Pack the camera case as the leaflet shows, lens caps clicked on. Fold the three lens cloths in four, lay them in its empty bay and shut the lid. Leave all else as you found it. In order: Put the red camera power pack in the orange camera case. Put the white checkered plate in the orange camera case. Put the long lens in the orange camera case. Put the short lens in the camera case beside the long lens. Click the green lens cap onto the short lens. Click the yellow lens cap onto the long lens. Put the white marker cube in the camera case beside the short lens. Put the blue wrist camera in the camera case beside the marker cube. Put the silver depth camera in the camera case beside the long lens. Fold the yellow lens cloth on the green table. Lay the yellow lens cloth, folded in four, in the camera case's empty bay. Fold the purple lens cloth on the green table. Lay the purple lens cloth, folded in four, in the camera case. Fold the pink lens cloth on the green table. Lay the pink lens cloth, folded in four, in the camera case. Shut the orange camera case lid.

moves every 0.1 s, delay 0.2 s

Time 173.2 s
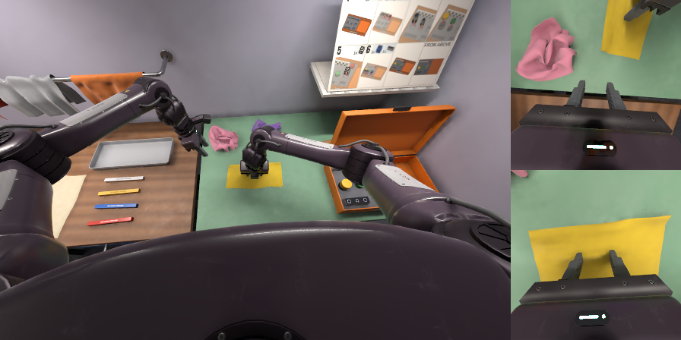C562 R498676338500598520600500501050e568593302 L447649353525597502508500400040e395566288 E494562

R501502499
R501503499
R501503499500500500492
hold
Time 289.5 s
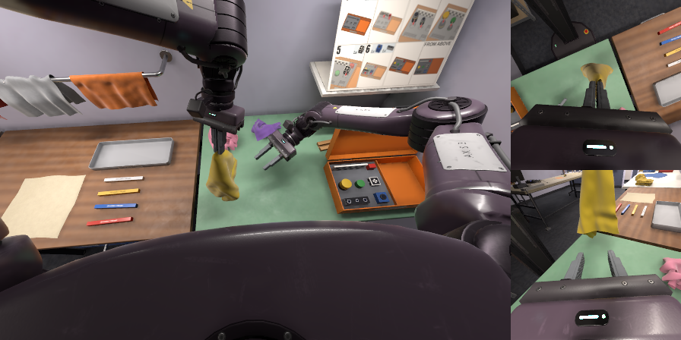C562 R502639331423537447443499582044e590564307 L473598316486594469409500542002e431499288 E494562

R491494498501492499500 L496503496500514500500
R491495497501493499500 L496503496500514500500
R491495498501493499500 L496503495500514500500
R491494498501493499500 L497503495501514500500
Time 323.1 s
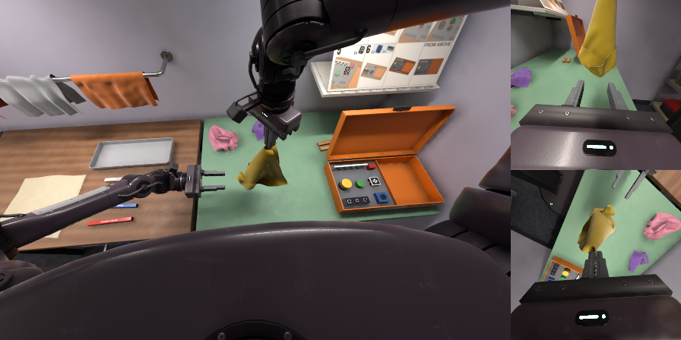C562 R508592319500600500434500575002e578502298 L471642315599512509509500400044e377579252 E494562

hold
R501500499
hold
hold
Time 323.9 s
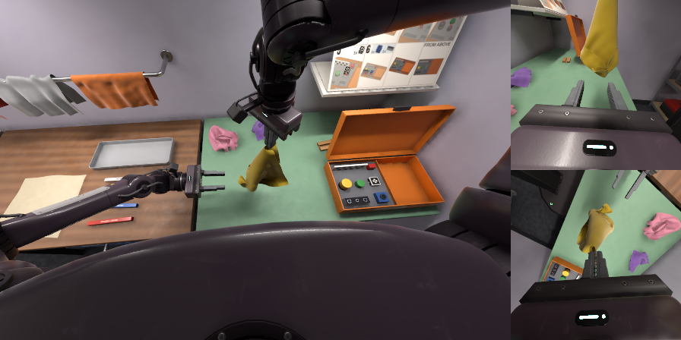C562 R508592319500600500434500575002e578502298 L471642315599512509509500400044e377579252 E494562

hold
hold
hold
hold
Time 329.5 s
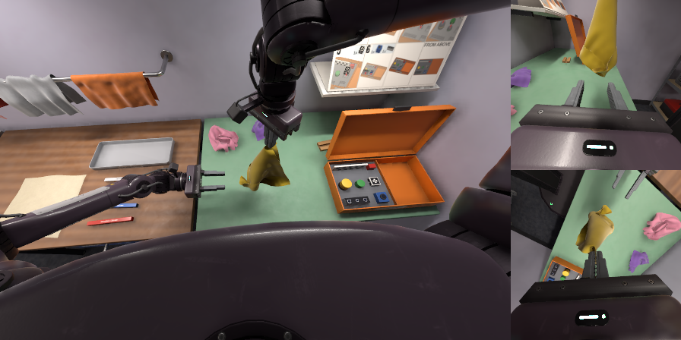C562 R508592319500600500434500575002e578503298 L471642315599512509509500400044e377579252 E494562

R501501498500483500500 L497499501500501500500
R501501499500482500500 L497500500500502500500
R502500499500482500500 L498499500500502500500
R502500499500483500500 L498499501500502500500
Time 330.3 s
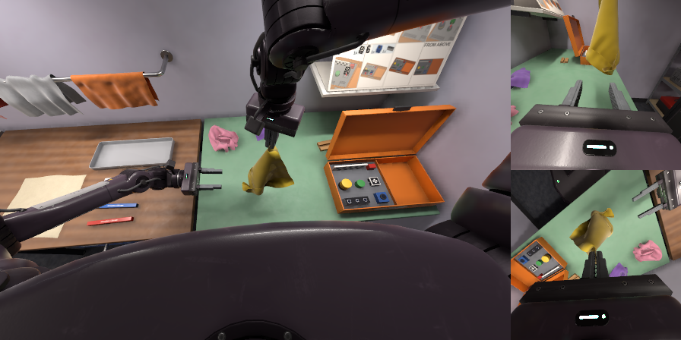C562 R509593318500600500407500537002e578501297 L468642316599512504504500400050e377579254 E494562

R501501499500482500500 L498499500500502500500
R502501499500483500500 L498499500
R502501499500483500500 L498499501500502500500
R502500498500483500500 L497499501
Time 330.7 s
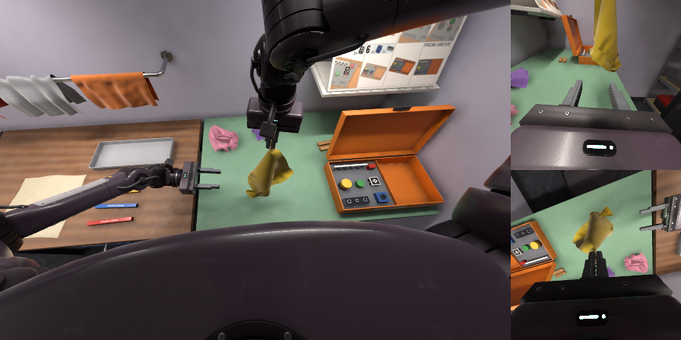C562 R509593318501600500401501510002e577500297 L466642317599512501502500400050e377578256 E494562

R502500498501483501500 L497499501501502501500
R502501498500483501500 L498500500500502501500
R502501499500482500500e496496497 L501498501500502500500
R502500499500483500500 L503498502
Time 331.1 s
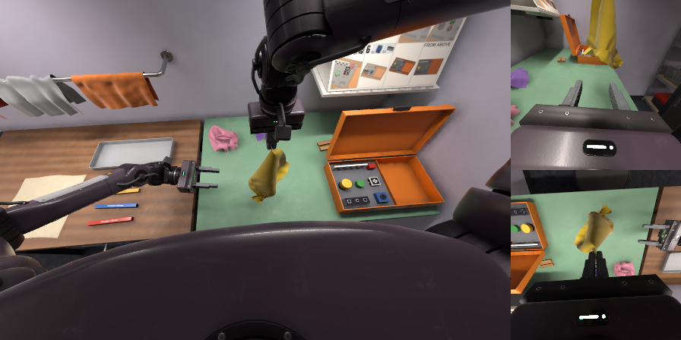C562 R509594318500600500401500484002e577499296 L465642318599512499499500400050e378578257 E494562

R501500498500483500500 L504498502
R501500499500483500500 L505497502500501500500
R502501499500482500500 L505497502
R502501499500483500500 L505497502500501500500
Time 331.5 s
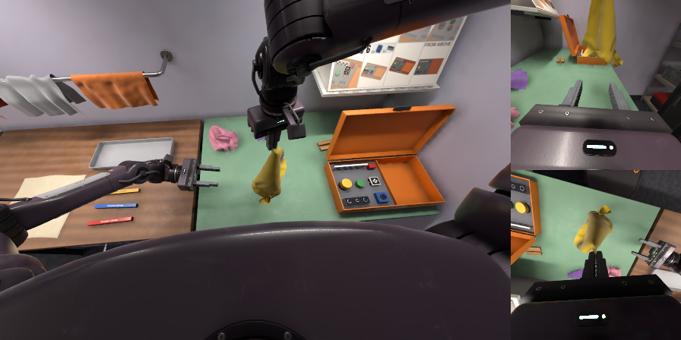C562 R509594318501600500409500459002e577498294 L465642319599512497497500400050e378578259 E494562

R502501498500483500500 L505497502
R502500498500483501500 L504498502500501500500
R502500499500483501500 L504498502
R502501499500483500500e496495498 L505497502500501500500
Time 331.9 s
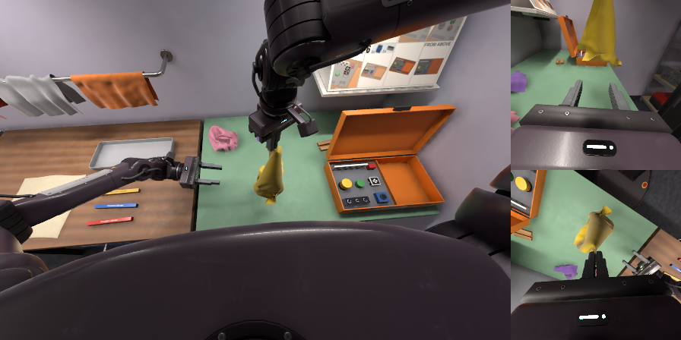C562 R509594318501600500423501436002e576497294 L467641320599512496496500400050e379578261 E494562

R501501499500482500500 L505497502
R501500498500482500500 L504498502501501501500
R502501498500483500500 L504498502501501501500
R502501499500483500500 L505497502500501500500
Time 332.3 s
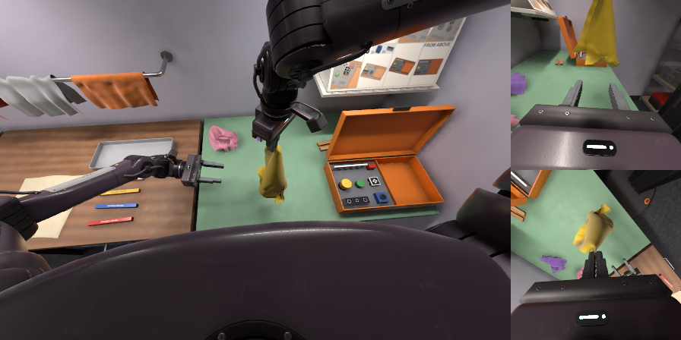C562 R510595318500600500443500418002e576495293 L469640321599512494494500400050e380578262 E494562

R502501499500483500500 L505497502
R502500499500483500500 L505497502500501500500
R501500498500483500500 L504498502
R501500498500483500500 L504498502500501500500
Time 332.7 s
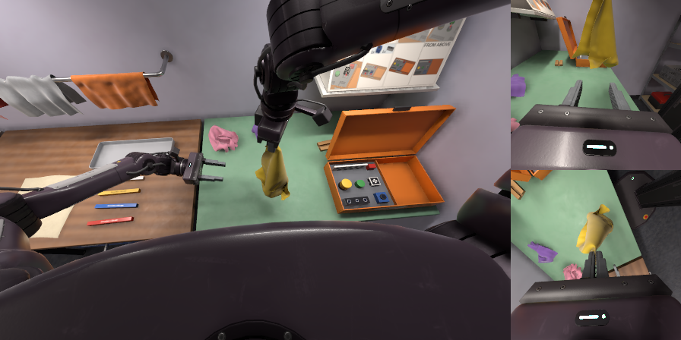C562 R510596318501600500466500406002e575495292 L470639323599512493493500400050e381578264 E494562

R502501498500482501500 L504497502500502500500
R502501499500482501500e497497496 L505497502
R502501499500483500500 L505497502
R501500499500483500500 L505497502500501500500
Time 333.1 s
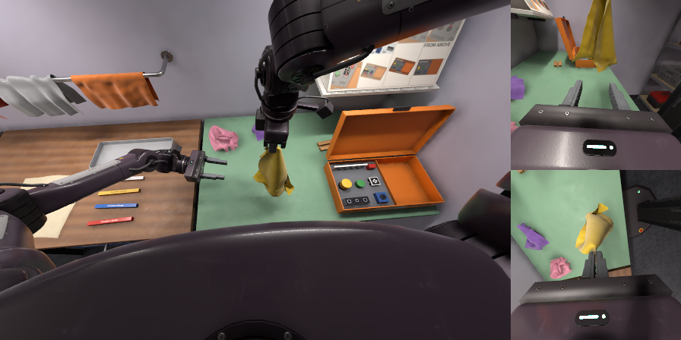C562 R510596317500600500492500400002e575494291 L472639324599512491491500400050e382578266 E494562

R501500499500483500500 L504497502
R502501499500483500500 L504497502
R502501499500483500500 L504497503500501500500
R501500498501483500500 L505497502
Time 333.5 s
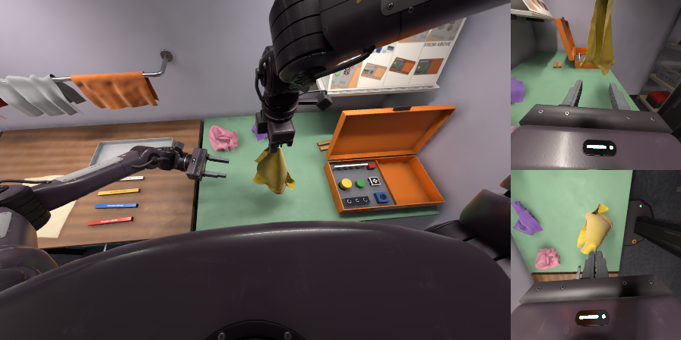C562 R510596318500600500519500402002e574492290 L473638325599512490490500401050e383579268 E494562

R501500498500483500500e500501502 L505498502500501500500
R502500499500483501500e503505505 L505498502
R502501499500482501500 L504497502500501501500
R502501498500482500500 L505497502
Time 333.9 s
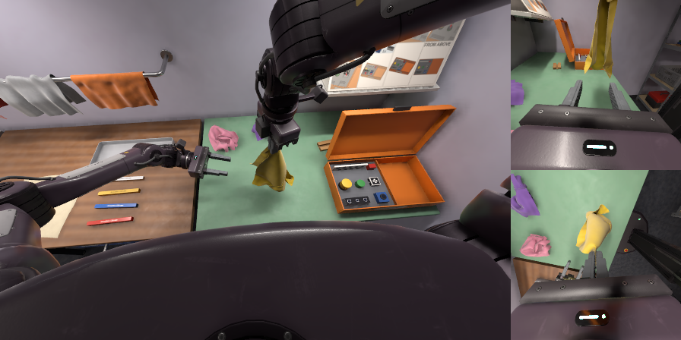C562 R510597317500600500544500410002e573492289 L475637327599511488488500401050e385579270 E494562

R501501498500483500500 L505497502501501500500
R501500498500484500500 L504497502
R501500499500490500500 L502498501500501500500
hold
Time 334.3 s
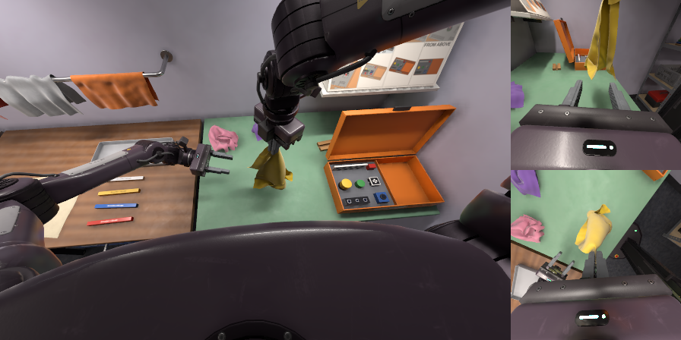C562 R511598317500600500566500425002e574492289 L477636328598512487487500401050e386578272 E494562

hold
hold
hold
hold
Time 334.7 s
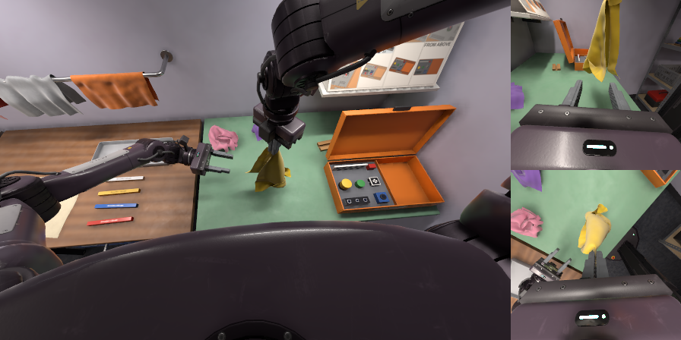C562 R511598317500600500570500429002e573492289 L477636328598512486486500401050e386578272 E494562

hold
hold
hold
hold
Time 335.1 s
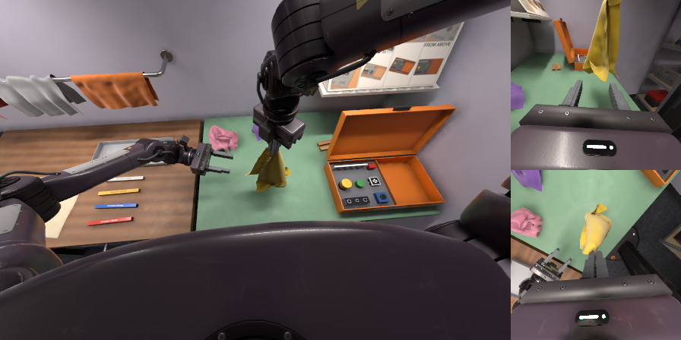C562 R511598317500600500570500429002e573492289 L477636328598512486486500401050e386578272 E494562

hold
hold
hold
hold
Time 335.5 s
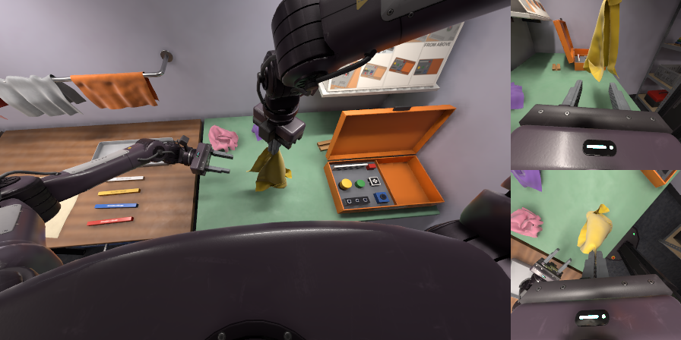C562 R511598317500600500570500429002e573492289 L477636328598512486486500401050e386578272 E494562

hold
hold
hold
hold
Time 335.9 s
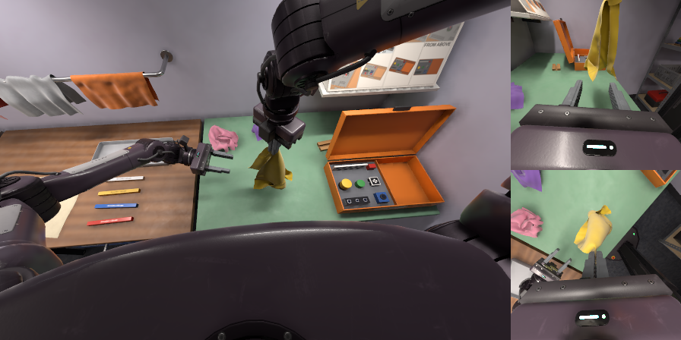C562 R511598317500600500570500429002e573492289 L477636328598512486486500401050e386578272 E494562

hold
hold
hold
hold
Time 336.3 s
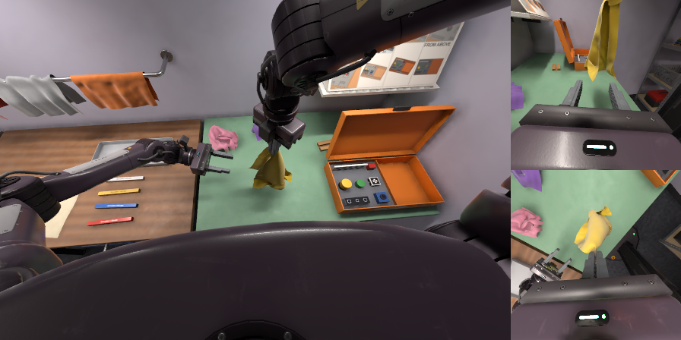C562 R511598317500600500570500429002e573492289 L477636328598512486486500401050e386578272 E494562

hold
hold
hold
hold
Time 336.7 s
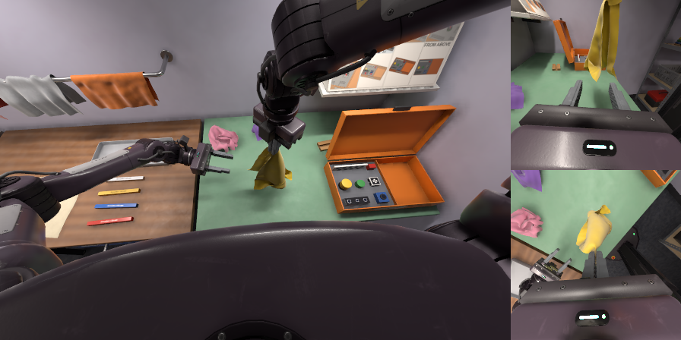C562 R511598317500600500570500429002e573492289 L477636328598512486486500401050e386578272 E494562

hold
hold
hold
hold
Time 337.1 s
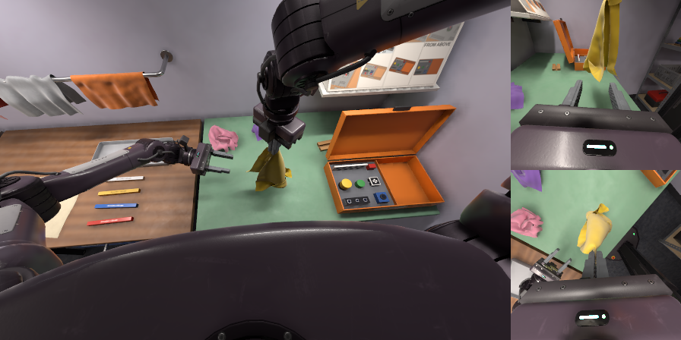C562 R511598317500600500570500429002e573492289 L477636328598512486486500401050e386578272 E494562

hold
hold
hold
hold
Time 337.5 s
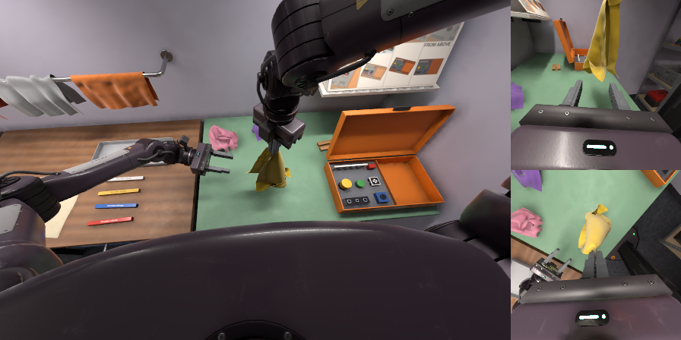C562 R511598317500600500570500429002e573492289 L477636328598512486486500401050e386578272 E494562

hold
hold
hold
hold
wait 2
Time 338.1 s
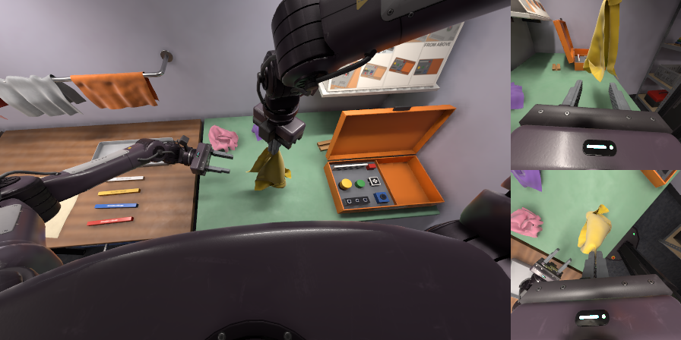C562 R511598317500600500570500429002e573492289 L477636328598512486486500401050e386578272 E494562

hold
hold
hold
hold
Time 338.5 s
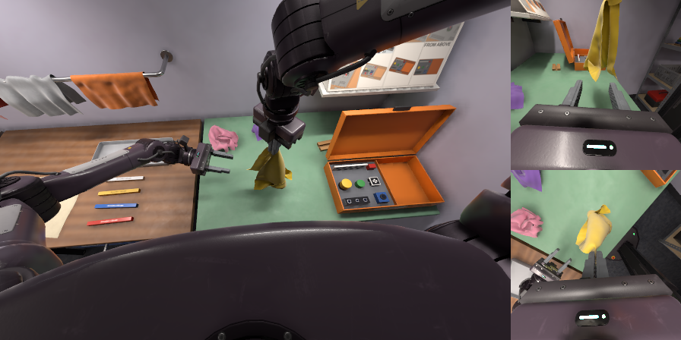C562 R511598317500600500570500429002e573492289 L477636328598512486486500401050e386578272 E494562

hold
hold
L505502498506497500484
L508503497512493500500
L509503496514492500500
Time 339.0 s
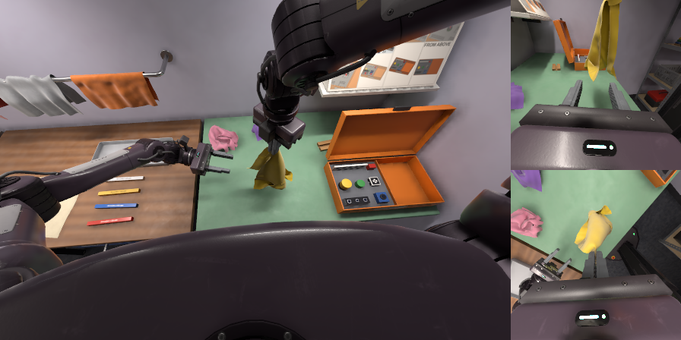C562 R511598317500600500570500429002e573492289 L477636328598512486486500401050e386578272 E494562

R501499498 L509503496514492501500e493502486
L509503497513492501500
L509502498513492500500
L509502498514492500500
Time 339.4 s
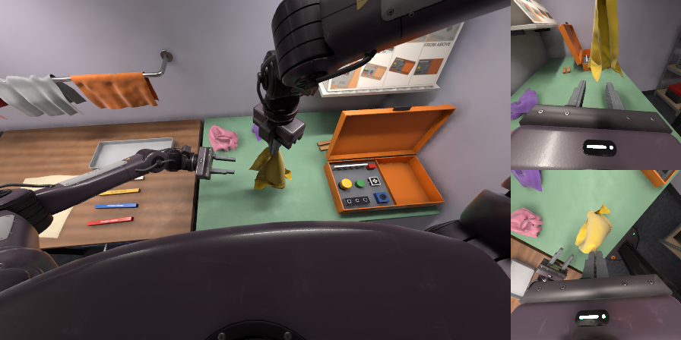C562 R511598317500600500570500429002e573492289 L480637327599514499497519402034e383580266 E494562

L509502497514492500500
L508503496513492500500
L508503496514492500500
L509502496514492500500
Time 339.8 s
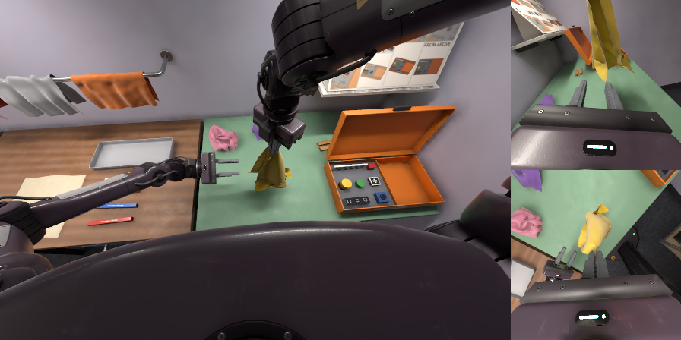C562 R511598317500600500570500429002e573492289 L484639327598513514508539408034e381582261 E494562

L509501497512493500500
L505501498508495501500
hold
hold
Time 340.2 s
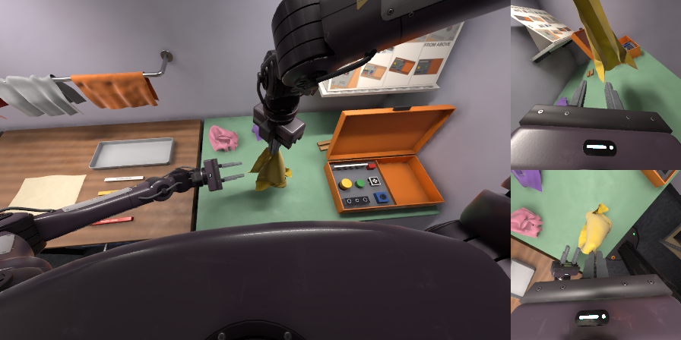C562 R511598317500600500570500429002e573492289 L487640326596509527518556419034e381585257 E494562

hold
hold
hold
hold
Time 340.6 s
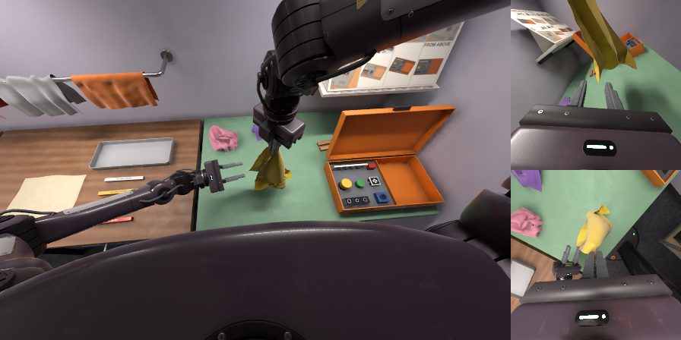C562 R511598317500600500570500429002e573492289 L487640326595509529519558421034e381586256 E494562

hold
hold
L510500501500500500496
L519500504
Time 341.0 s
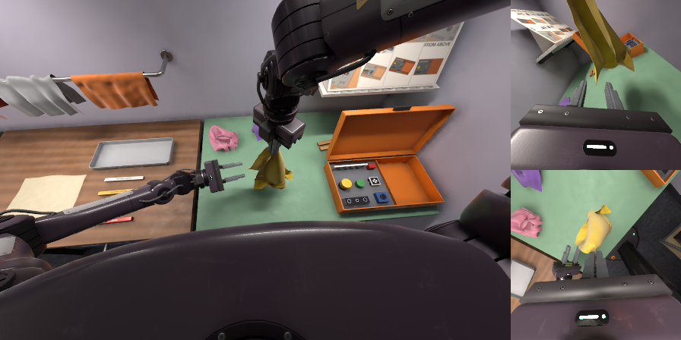C562 R511598317500600500570500429002e573492289 L487640326595509529519558421034e381586256 E494562

L522500505
L520500504500500500500
L512499502
L504499500
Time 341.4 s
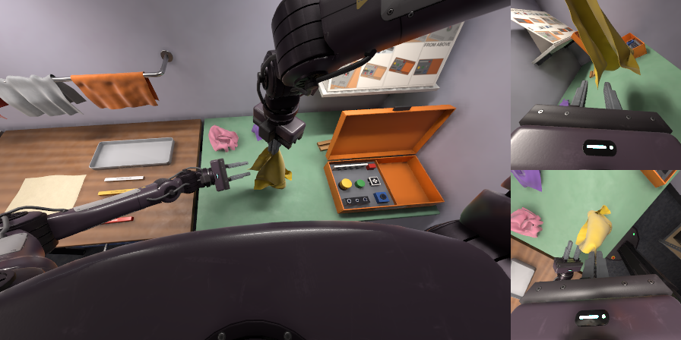C562 R511598317500600500570500429002e573492289 L495640327595508529519558421030e385589259 E494562

hold
hold
hold
L501500499
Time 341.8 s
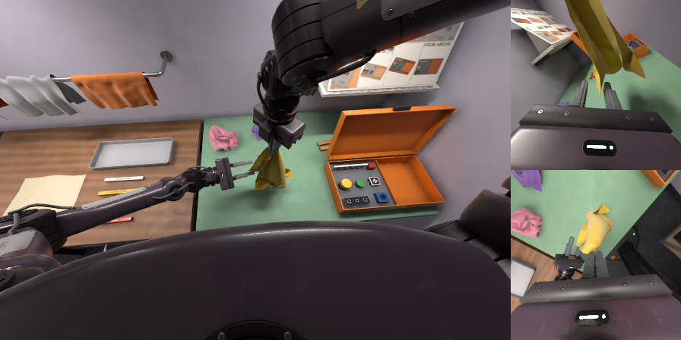C562 R511598317500600500570500429002e573492289 L497640328595508529519558421030e386590260 E494562

hold
hold
hold
hold
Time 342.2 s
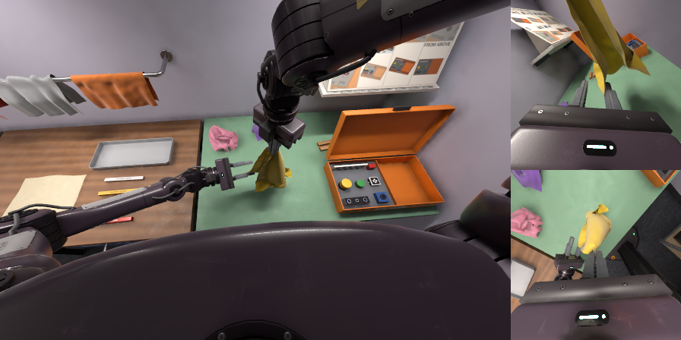C562 R511598317500600500570500429002e573492289 L497640328595508529519558421030e386590260 E494562

L501499499500500500470
hold
hold
hold
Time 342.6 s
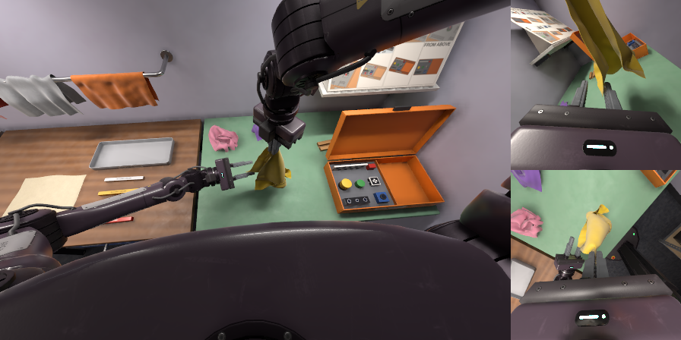C562 R511598317500600500570500429002e573492289 L497640328595508529519558421030e386590260 E494562

hold
hold
hold
hold
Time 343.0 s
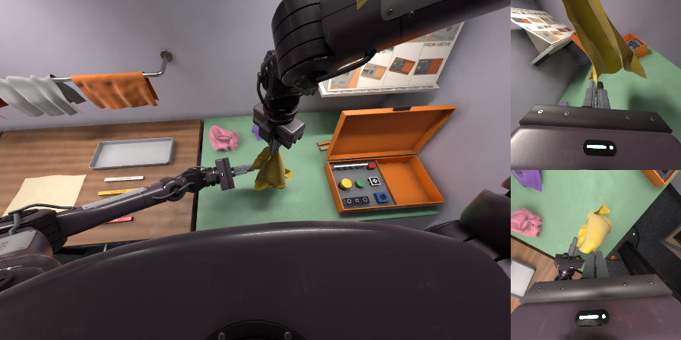C562 R511598317500600500570500429002e573492289 L497640328595508529519558421002e386590260 E494562

hold
hold
hold
hold
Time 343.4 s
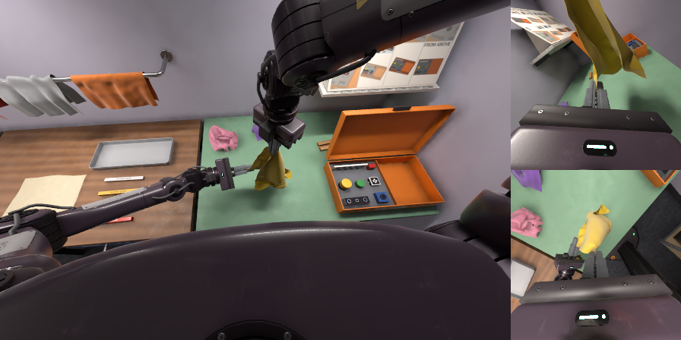C562 R511598317500600500570500429002e573492289 L497640328595508529519558421002e386590260 E494562

hold
R502502496500497500500 L501497503497504505500
R502504493500494500500 L502495507495508509500
R502505493500493500500 L503493509494509511500
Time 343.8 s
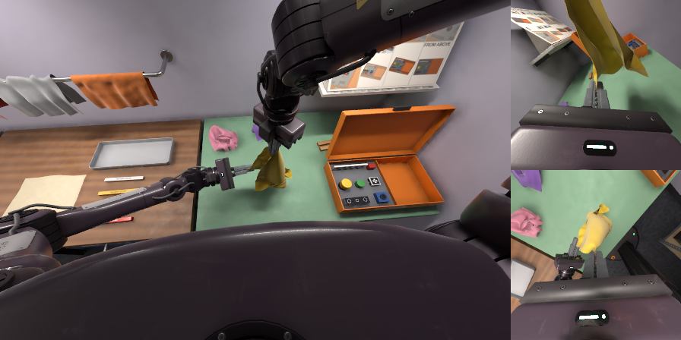C562 R511598317500600500570500429002e573492289 L497641328595509528518558420002e386590260 E494562

R502505493500494500500 L503494508493509512500
R503505493500494500500 L503493508493509512500e505480527
R503504492500493500500 L502493507493509512500
R502504492500493500500 L502493507494509512500
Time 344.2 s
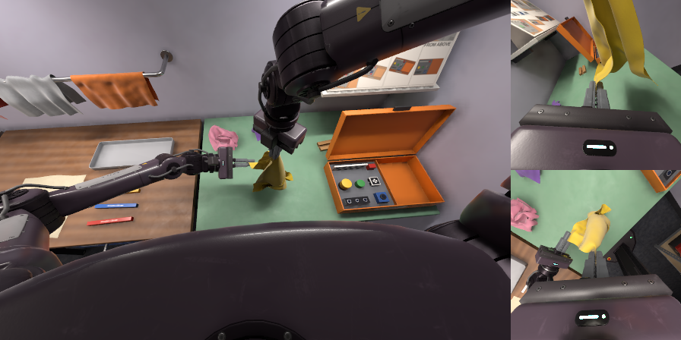C562 R511600314500600500577500436002e573492289 L498638332595527514498551414002e386583268 E494562

R502505492500493500500 L502493507494509511500
R503505492500493500500 L502493508493509511500
R503505493500494500500e503506506 L501493508493509512500
R502505493500494500500e504508508 L501493508493509512500
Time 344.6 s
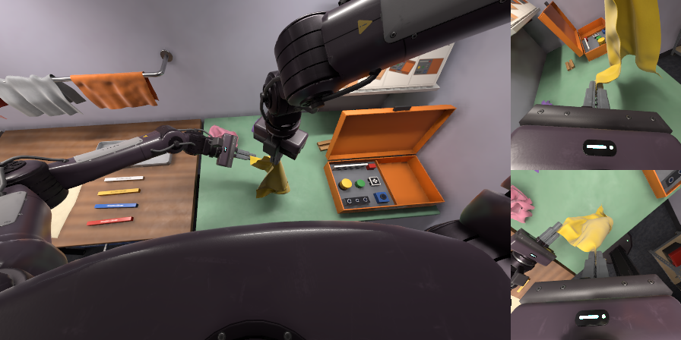C562 R512602311500600500583500445002e573492289 L498635336590543498478540411002e390575279 E494562

R502505493500493500500e503507507 L502493508493509511500
R503503493501493500500e502504504 L501492507494510511500
R503502494501493500500 L501492507494510511500
R502502494501493500500 L501492507493509512500
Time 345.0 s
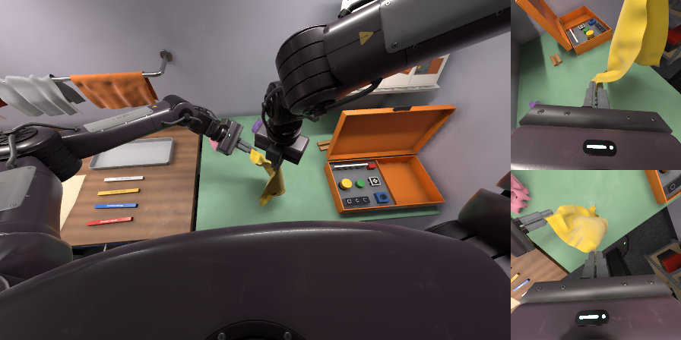C562 R513605309500600500588500453002e575494291 L498632339580557481461525412002e399566291 E494562

R502503494501494500500 L500492507493509512500
R502502495502494500500 L500492507494509511500
R502502495502493500500 L500491507495509511500
R502502494501493500500 L502490505501510510500
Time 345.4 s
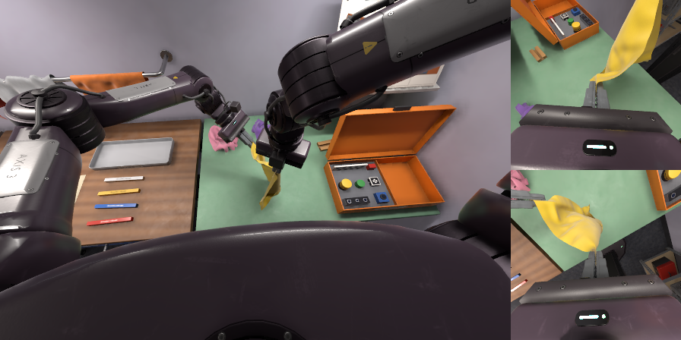C562 R514606307500600502593500462002e575494291 L498629343565567464445508417002e415556302 E494562

R502502494501493500500 L504490502507511508500
R501502494501493499500 L505491500510512506500
R501502495501494499500 L505491500510512506500
R501502495501494500500 L504492501510512506500
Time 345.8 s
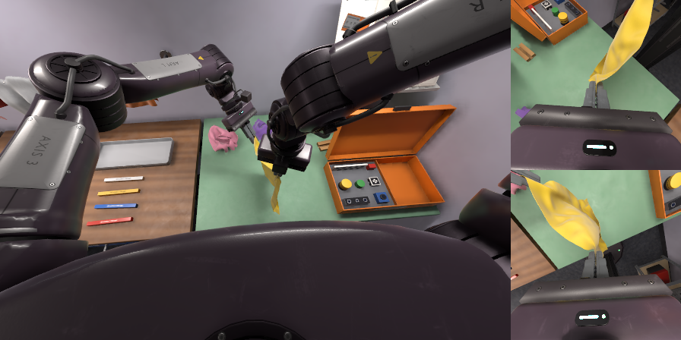C562 R514607305500600504596501472002e575494290 L499625346549576458433503426002e432545306 E494562

R501503495502493500500 L505492501510512506500
R501503495502493500500 L506491501510512506500
R501502494501493500500 L505491501510512507500
R501502494501494500500 L504491502511512506500
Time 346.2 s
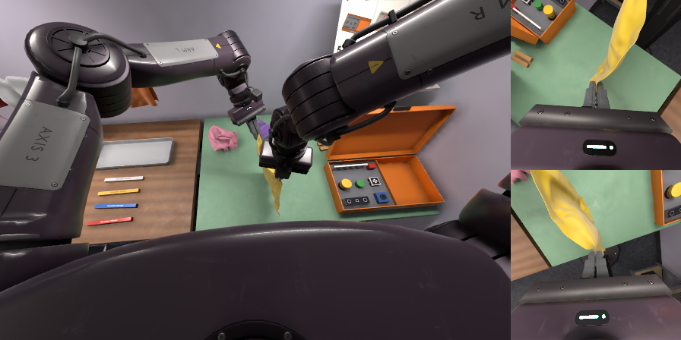C562 R515609303501600506598501482002e575494290 L502622347535586462420506441002e440537306 E494562

R501502495501494499500 L505490502510512506500
R501502495501493499500 L505490502510512506500
R501502495501493500500 L505490502510512506500
R501502494502493500500 L504490502510512506500
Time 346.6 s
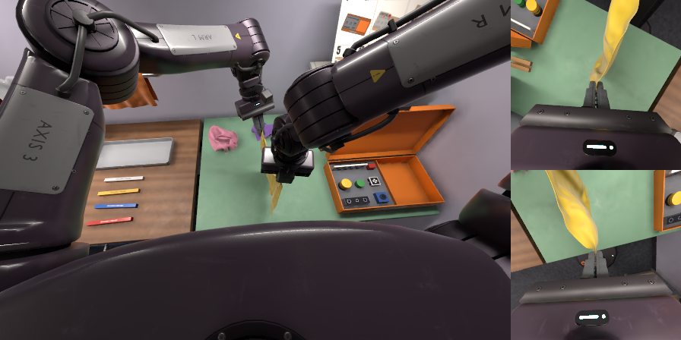C562 R516610301500600508600500494002e574493291 L504617349518595473409506460002e450528304 E494562

R501502494502493500500e497497499 L505490503510512506500
R501502495501493500500e497498499 L505490503510512506500
R501502495501494499500e498500500 L504491502510511506500
R500501496e499501501 L502494501
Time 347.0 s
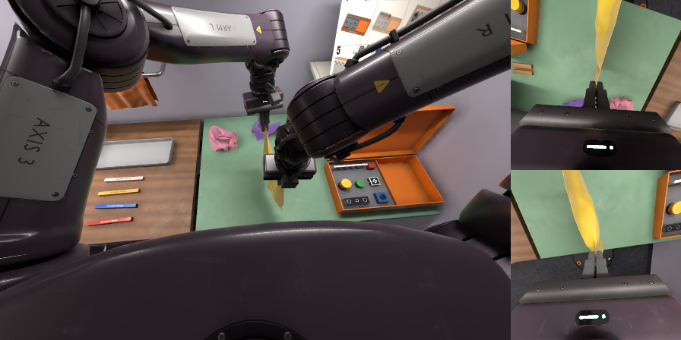C562 R517611300499600510600500503002e574493290 L507614351507598483403503475002e455523302 E494562

R499500498500499500500e500501501 L500497500502502501500
hold
hold
hold
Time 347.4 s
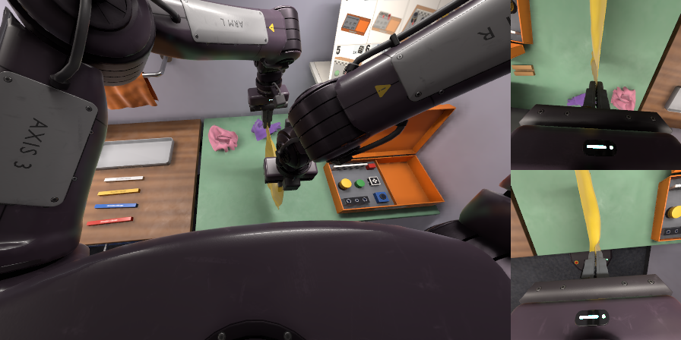C562 R517612299499599510600500507002e573492290 L508612352501600491401500483002e459520300 E494562

hold
hold
hold
R498499499 L498499498
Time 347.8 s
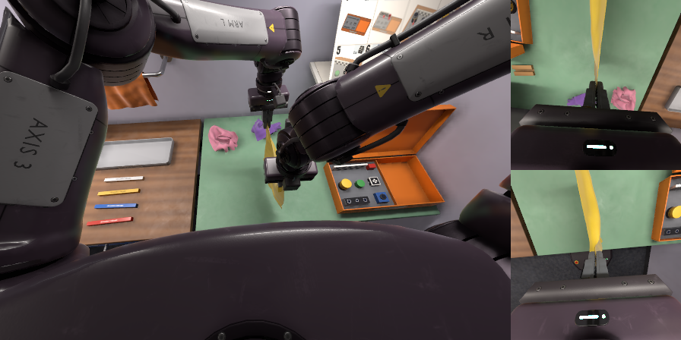C562 R517612299499599510600500507002e573492290 L508612352501600491401500483002e459520300 E494562

R497499499 L497499498
L497499498
hold
hold
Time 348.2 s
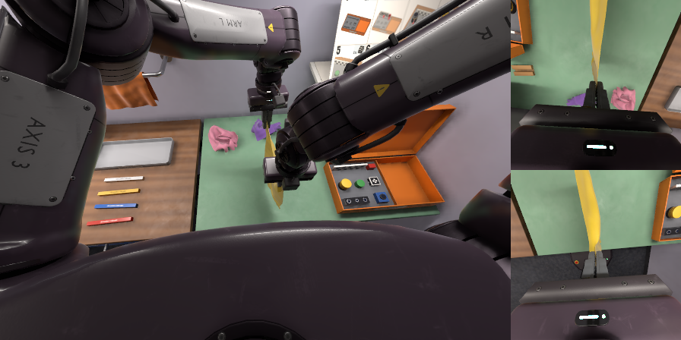C562 R517612299499599510600500507002e573492290 L507612351501600490401500483002e458519300 E494562

hold
hold
hold
hold
